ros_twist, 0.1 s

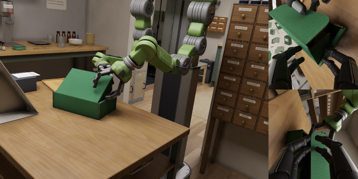R 538 9 981, 55 82 -17, 20 7 98, 9, tips 18 -13 147, 18 12 147, -18 12 146, -18 -14 147. L 633 80 971, 40 -52 -76, -46 60 -65, 61, tips 18 38 146, 18 -39 147, -18 -33 146, -18 34 146. Base. Camera 1289 774 1277, -75 -60 -30, -64 76 9

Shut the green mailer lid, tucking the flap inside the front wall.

right_twist: {linear: {x: 0.034, y: 0.009, z: -0.024}, angular: {x: -0.03, y: 0.19, z: 0.00}}
right_gripper: {position: 0.005}
right_thumb: {thumb_x: 0.000, thumb_y: 0.031, thumb_z: -0.010}
right_index: {index_x: 0.000, index_y: -0.039, index_z: -0.012}
right_middle: {middle_x: 0.000, middle_y: -0.031, middle_z: -0.006}
right_ring: {ring_x: 0.000, ring_y: 0.018, ring_z: -0.009}
left_twist: {linear: {x: 0.000, y: 0.000, z: 0.000}, angular: {x: 0.06, y: 0.08, z: 0.04}}
left_gripper: {position: 0.060}
left_thumb: {thumb_x: 0.000, thumb_y: 0.000, thumb_z: 0.000}
left_index: {index_x: 0.000, index_y: 0.000, index_z: 0.000}
left_middle: {middle_x: 0.000, middle_y: 0.000, middle_z: 0.000}
left_ring: {ring_x: 0.000, ring_y: 0.000, ring_z: 0.000}
cmd_vel: {linear: {x: 0.000, y: 0.000}, angular: {z: 0.00}}
